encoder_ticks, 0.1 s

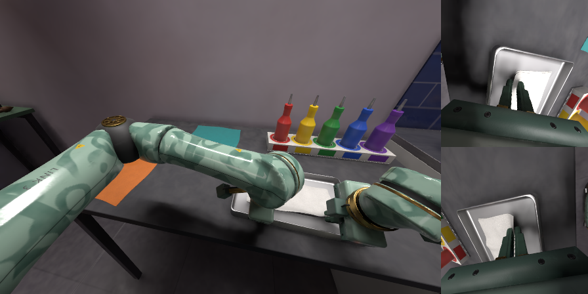R joints 115 57 -99 136 -145 100 144, 486 -218 874, 43 -3 -90, -90 5 -43, 4. L joints 110 8 -93 110 103 -110 45, 493 -34 873, 43 -2 -90, 90 -5 43, 11. Torso joints 184. Base. Camera 225 17 1234, 81 16 -57, 20 -98 0
3351,2695,922,3598,404,3182,3688,4,3296,2142,986,3297,3217,796,2555,11,184,0,0,2048

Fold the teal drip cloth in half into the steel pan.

3355,2696,924,3601,408,3187,3688,15,3301,2143,988,3300,3225,795,2557,16,184,0,0,2048
